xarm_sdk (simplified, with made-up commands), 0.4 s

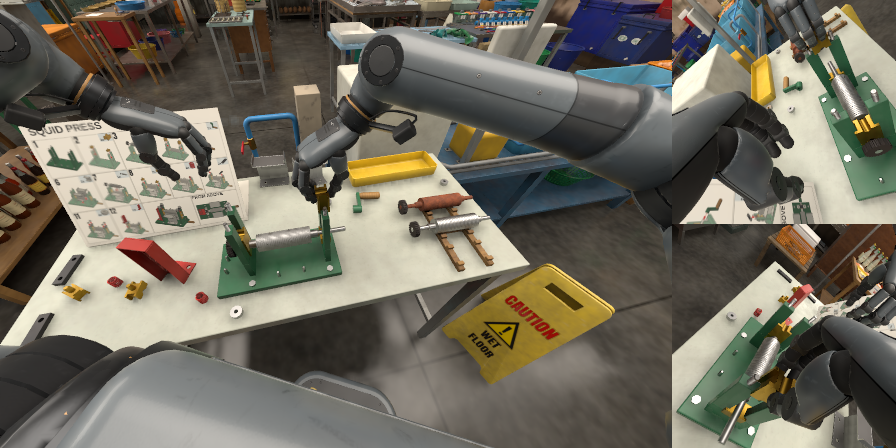R 433 126 1014, 1 1 -100, -44 90 1, 18, tips 17 31 123, 25 65 124, 6 66 124, -14 61 121. L 402 390 1040, 0 0 -100, -64 77 0, 32, tips 16 -22 123, 26 -71 125, 6 -71 125, -15 -71 121. Base. Head 14 50. Camera 125 19 1309, 62 16 -77, 25 -97 0
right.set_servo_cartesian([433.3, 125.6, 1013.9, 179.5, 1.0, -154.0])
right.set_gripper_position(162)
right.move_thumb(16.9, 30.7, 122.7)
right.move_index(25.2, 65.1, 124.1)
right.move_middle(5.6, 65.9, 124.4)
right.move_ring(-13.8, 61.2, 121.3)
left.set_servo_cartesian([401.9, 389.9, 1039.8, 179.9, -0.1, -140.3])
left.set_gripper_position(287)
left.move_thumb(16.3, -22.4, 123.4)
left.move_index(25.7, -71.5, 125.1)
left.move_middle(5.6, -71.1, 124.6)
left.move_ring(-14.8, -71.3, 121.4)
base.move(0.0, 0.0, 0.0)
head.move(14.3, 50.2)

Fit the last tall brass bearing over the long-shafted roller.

right.set_servo_cartesian([433.4, 125.6, 995.8, 179.6, 1.0, -153.9])
right.set_gripper_position(31)
right.move_thumb(19.9, 49.8, 116.6)
right.move_index(24.2, 53.4, 120.3)
right.move_middle(5.6, 58.3, 121.6)
right.move_ring(-14.1, 61.5, 121.3)
left.set_servo_cartesian([401.5, 389.8, 1040.0, 179.9, -0.1, -140.3])
left.set_gripper_position(289)
left.move_thumb(16.3, -22.5, 123.4)
left.move_index(26.1, -72.1, 125.1)
left.move_middle(5.6, -71.2, 124.6)
left.move_ring(-14.8, -71.4, 121.4)
